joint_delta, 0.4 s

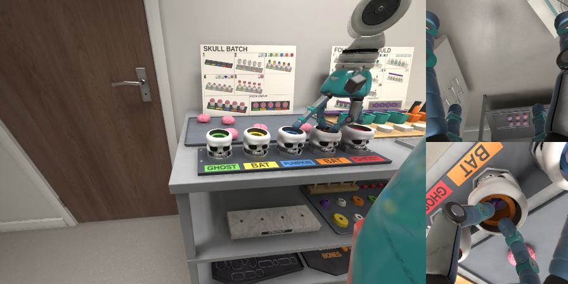R joints 7 137 -48 137 110 -34 44, 202 -493 78, 0 1 -100, 87 -50 -1, 10, tips 0 -13 123, 93 0 111, 0 11 123, -93 0 111. L joints 91 88 -69 110 -69 99 -46, 396 370 265, 0 0 -100, 0 -100 0, 126, tips 0 73 123, 73 0 123, 0 -73 123, -73 0 123. Torso joints 473. Base. Head -41 29. Camera 145 -60 213, 66 -58 -48, -66 -75 0

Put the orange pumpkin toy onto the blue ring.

R571543474503579456433502t500500501i502500499m500501500r498500499 L500499500500499499501500 B500500500
